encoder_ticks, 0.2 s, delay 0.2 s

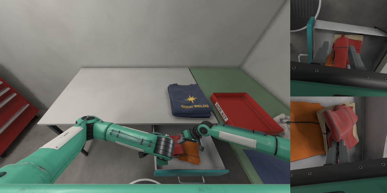R joints 44 61 -84 107 85 -44 32, 428 -238 735, -3 51 -86, -4 86 51, 4. L joints 53 7 -95 118 42 -102 18, 327 -78 834, 20 -1 -98, 98 1 20, 44. Torso joints 676. Base. Head 0 45. Camera 136 -3 1469, 71 0 -71, 0 -100 0
2549,2747,1087,3266,3018,1553,2415,4,2656,2126,967,3386,2524,891,2254,44,676,0,0,2048,2049,2560

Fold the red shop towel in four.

2590,2741,1076,3340,2891,1473,2576,6,2718,2184,972,3469,2584,892,2280,44,676,0,0,2048,2049,2560
